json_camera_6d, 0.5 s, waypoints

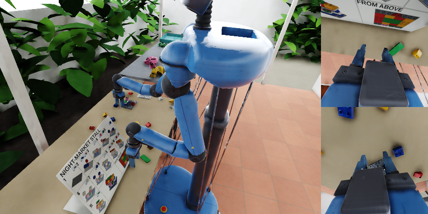R -332 -24 1501, -5 83 55, -78 -38 50, 48. L -142 296 1013, -5 84 55, 28 -51 81, 50. Base. Camera 898, 5 -83 -55
{"right": {"position": [-0.332, -0.024, 1.501], "rotation": [-0.628, 0.407, -0.663, -0.777, -0.379, 0.503], "gripper": 0.048}, "left": {"position": [-0.142, 0.296, 1.013], "rotation": [-0.959, -0.193, 0.209, 0.280, -0.515, 0.810], "gripper": 0.050}, "base": [0.000, 0.000, 0.000]}

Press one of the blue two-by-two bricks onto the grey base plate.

{"right": {"position": [-0.364, 0.053, 1.409], "rotation": [-0.880, 0.225, -0.419, -0.473, -0.504, 0.723], "gripper": 0.048}, "left": {"position": [-0.141, 0.296, 1.014], "rotation": [-0.959, -0.193, 0.209, 0.280, -0.515, 0.810], "gripper": 0.050}, "base": [0.000, 0.000, 0.000]}
